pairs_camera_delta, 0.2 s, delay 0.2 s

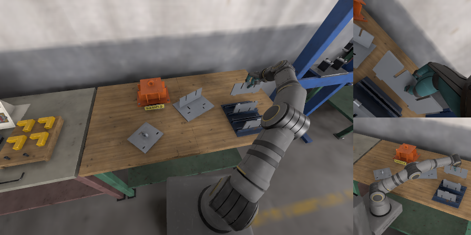R 403 -180 794, -2 54 84, -19 -83 53, 1, tips 13 32 104, 20 45 106, 4 46 105. Base. Camera 696, 0 -61 -79

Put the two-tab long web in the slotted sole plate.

position x=+1 y=-2 z=-3 grip=-1 thumb thumb_x=+2 thumb_y=+18 thumb_z=-8 index index_x=-2 index_y=-10 index_z=-4 middle middle_x=+0 middle_y=-8 middle_z=-4 | base forward=+0 left=+0 turn_left=+0.0
